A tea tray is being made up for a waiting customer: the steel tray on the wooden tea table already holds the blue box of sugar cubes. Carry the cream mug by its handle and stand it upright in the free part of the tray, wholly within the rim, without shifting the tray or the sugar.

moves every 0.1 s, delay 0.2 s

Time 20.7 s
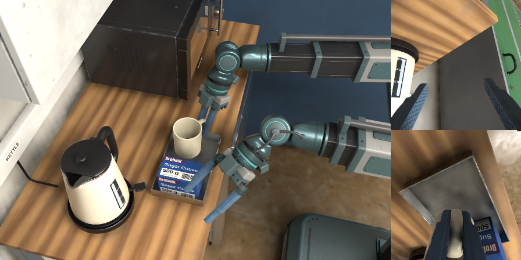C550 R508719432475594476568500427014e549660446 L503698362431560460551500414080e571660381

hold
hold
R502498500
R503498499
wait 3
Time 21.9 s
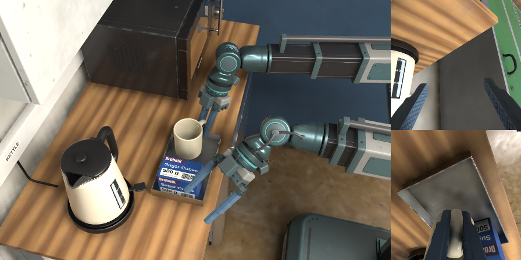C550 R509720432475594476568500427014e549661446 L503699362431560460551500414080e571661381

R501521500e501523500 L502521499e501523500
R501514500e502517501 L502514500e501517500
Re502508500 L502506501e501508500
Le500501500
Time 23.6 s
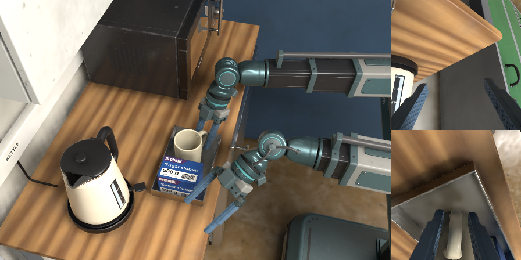C550 R509732432474594477568500427034e550673446 L503711362431560460551500414080e571673381

R516489514493500508540
R516490514494500506540
R514493513496500504531
R508496507
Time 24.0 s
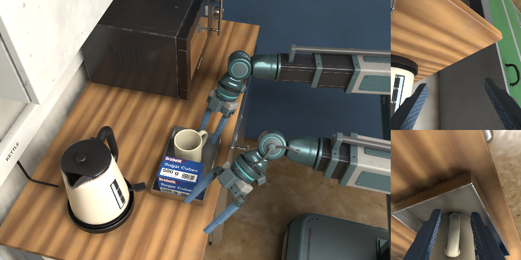C550 R513728436465588469568501426049e560673453 L503711362431560460551500414080e571673380

hold
R501498500
hold
L501498500
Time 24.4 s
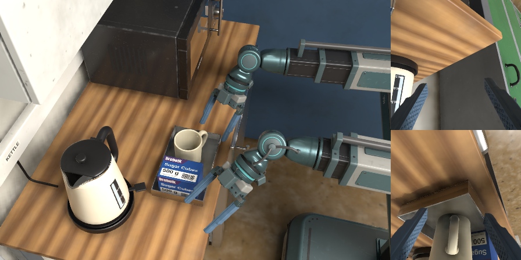C550 R517727439462586466568500426080e565673457 L503711362431560459551500414080e571673380

R501494500e500495500 L501494500e500495500
R501487500e500489500 L501487500e500489500
R501479500e501482501 L501479500e501482500
R501473500e502478502 L501473500e502478500
R501468500e504477503 L501469500e503477501
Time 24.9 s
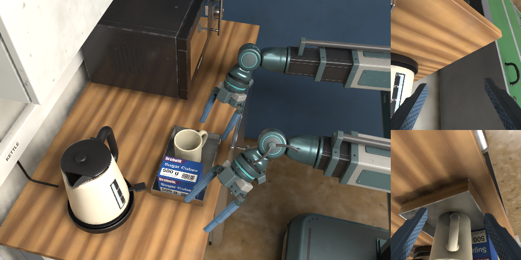C550 R517725439462586466567500426080e565671457 L503709362431560459551500414080e571671381

R501470500500500500500e503477502 L501470500e503477500
R501471500e501478501 L501472499e502478500
R501472500e501478501 L501473499e501478500
R501472500e501478500 L501473500e501478500
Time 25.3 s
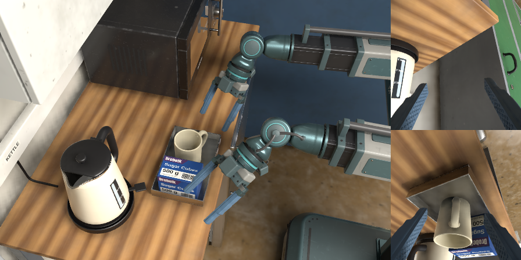C550 R517714439461585465567500426080e566661458 L503698362430559459551500414080e571661381

R501473500e500478500 L502474500e501478500
R501475500e499478499 L502476500e500478499
R501481499e497480498 L501482500e498480499
R501489499e498489498 L501490500e498489499
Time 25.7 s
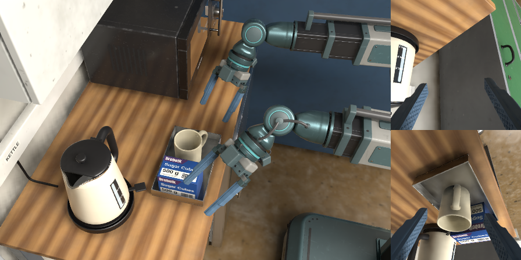C550 R517704439461585464567500426080e566651458 L503688362430559459551500414080e571651381

hold
hold
hold
hold
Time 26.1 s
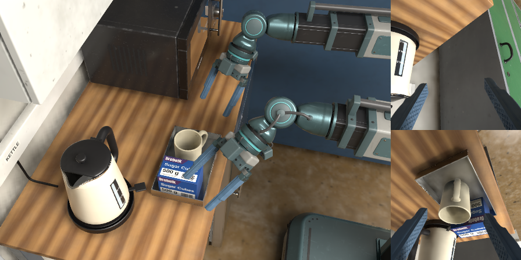C550 R517699439462586465568500426080e565645458 L503683362431560460551500414080e571645380

hold
hold
hold
hold
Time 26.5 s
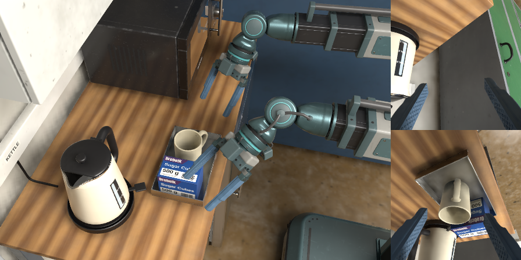C550 R517699439462586465568500426080e565645458 L503683362431560460551500414080e571645380

hold
hold
hold
hold
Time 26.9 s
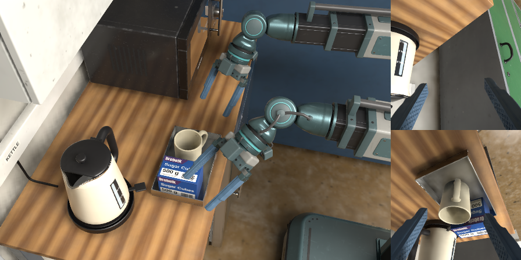C550 R517699439462586465568500426080e565645458 L503683362431560460551500414080e571645381

hold
hold
hold
hold
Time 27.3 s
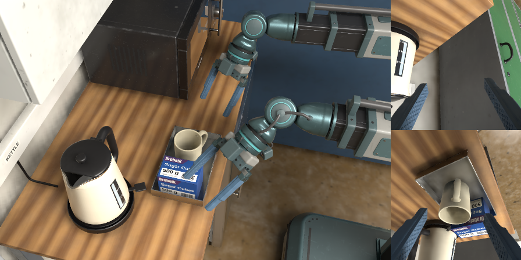C550 R517699439462586465568500426080e565645458 L503683362431560460551500414080e571645381

hold
hold
hold
hold
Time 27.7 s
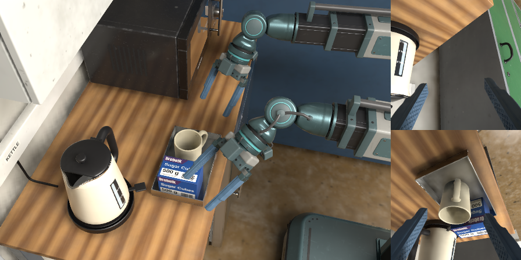C550 R517699439462586465568500426080e565645458 L503683362431560460551500414080e571645381

done
